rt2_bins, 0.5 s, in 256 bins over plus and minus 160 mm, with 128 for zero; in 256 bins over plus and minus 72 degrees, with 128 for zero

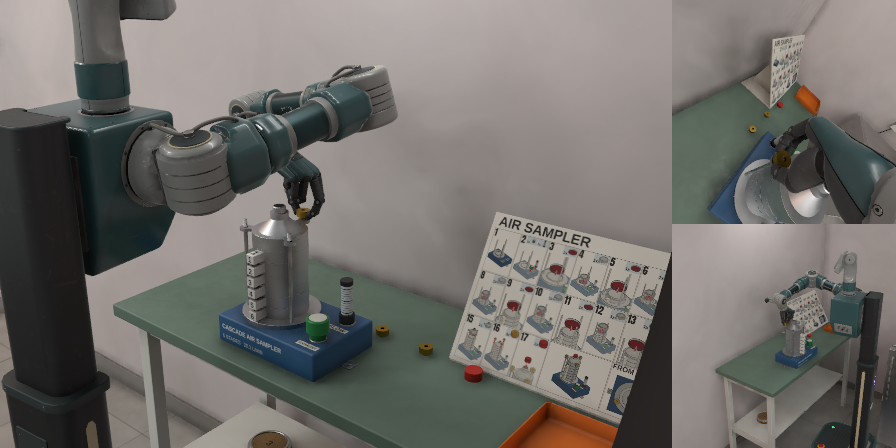R 486 -44 259, 1 0 -100, 1 -100 0, 18, tips 18 32 124, 24 64 125, 7 67 125, -10 43 56, -22 42 51. Base. Camera -692 -896 772, 78 51 -35, 55 -84 -1

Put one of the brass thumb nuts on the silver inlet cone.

0 127 126 129 129 129 34 246 127 129 128 128 128 128 128 128 128 128 128 128 128 128 128 128 128 128
